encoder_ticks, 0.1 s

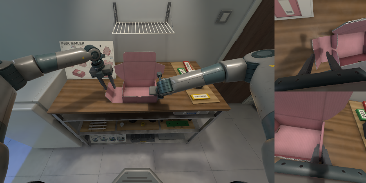R joints 91 32 -116 119 -138 71 -78, 635 -135 38, 56 -1 -83, 0 -100 1, 9. L joints 85 39 -91 90 -88 78 -128, 661 192 81, 0 -17 -98, 2 -98 17, 53. Torso joints 681. Base. Head 0 47. Camera 134 0 606, 68 0 -73, 0 -100 0
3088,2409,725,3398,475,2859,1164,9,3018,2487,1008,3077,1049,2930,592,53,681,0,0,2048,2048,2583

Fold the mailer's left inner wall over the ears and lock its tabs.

3087,2409,729,3396,477,2851,1164,0,2977,2501,1043,3068,1114,2843,544,35,680,0,0,2048,2049,2583
